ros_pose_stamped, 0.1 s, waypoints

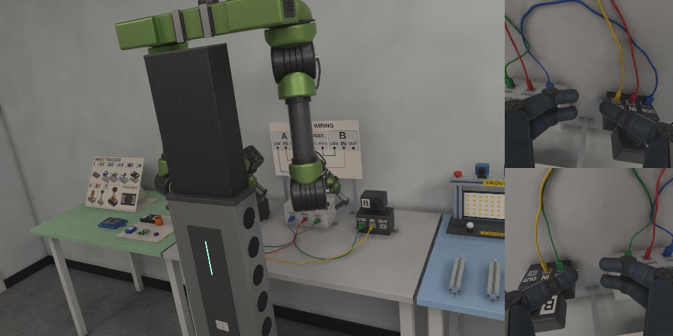R 379 -167 901, 29 7 -95, -1 100 7, 24, tips 0 -21 130, 12 20 130, -12 20 130. L 377 175 903, 29 -6 -96, -1 100 -7, 24, tips 0 21 129, 12 -20 131, -12 -20 131. Base. Camera -1035 -763 1576, 80 53 -29, 51 -85 -15
right_pose: {position: {x: 0.3788, y: -0.1668, z: 0.9014}, orientation: {x: 0.000, y: 0.989, z: 0.035, w: 0.146}}
right_gripper: {position: 0.0244}
right_thumb: {thumb_x: 0.0000, thumb_y: -0.0212, thumb_z: 0.1296}
right_index: {index_x: 0.0115, index_y: 0.0202, index_z: 0.1302}
right_middle: {middle_x: -0.0115, middle_y: 0.0204, middle_z: 0.1303}
left_pose: {position: {x: 0.3765, y: 0.1750, z: 0.9026}, orientation: {x: -0.012, y: 0.989, z: -0.033, w: 0.146}}
left_gripper: {position: 0.0239}
left_thumb: {thumb_x: 0.0000, thumb_y: 0.0209, thumb_z: 0.1290}
left_index: {index_x: 0.0115, index_y: -0.0200, index_z: 0.1308}
left_middle: {middle_x: -0.0115, middle_y: -0.0201, middle_z: 0.1307}
base: {forward: 0.0000, left: 0.0000, turn_left: 0.000}

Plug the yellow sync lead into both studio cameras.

finished: true
